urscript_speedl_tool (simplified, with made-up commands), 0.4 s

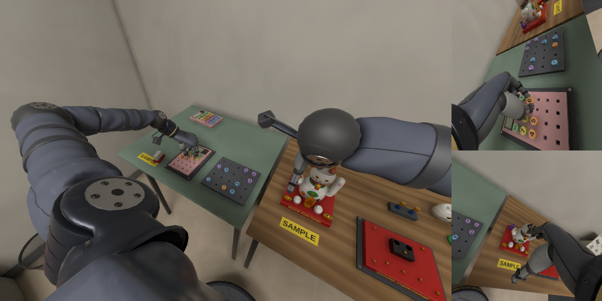R 195 331 258, 0 100 0, 67 0 74, 96, tips 15 -12 123, 21 106 124, 4 106 125, -13 107 122, -28 104 102. L -159 541 529, 3 100 0, -100 3 -2, 6, tips 15 -31 124, 16 -59 125, 7 -46 62, -10 -43 55, -22 -42 51. Base. Camera 602, 0 69 72, 100 0 0

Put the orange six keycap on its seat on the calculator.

right: speedl(in_tool([0.000, 0.000, 0.000, 0.00, 0.00, 0.00]), a=5)
right: rq_move(0)
right: set_thumb([0.000, 0.000, 0.000])
right: set_index([0.000, 0.000, 0.000])
right: set_middle([0.000, 0.000, 0.000])
right: set_ring([0.000, 0.000, 0.000])
right: set_little([0.000, 0.000, 0.000])
left: speedl(in_tool([-0.007, 0.038, 0.033, -0.01, -0.01, -0.48]), a=5)
left: rq_move(255)
left: set_thumb([0.000, 0.000, 0.000])
left: set_index([0.000, 0.000, 0.000])
left: set_middle([0.000, 0.000, 0.000])
left: set_ring([0.000, 0.000, 0.000])
left: set_little([0.000, 0.000, 0.000])
set_base([0.000, 0.000, 0.000])
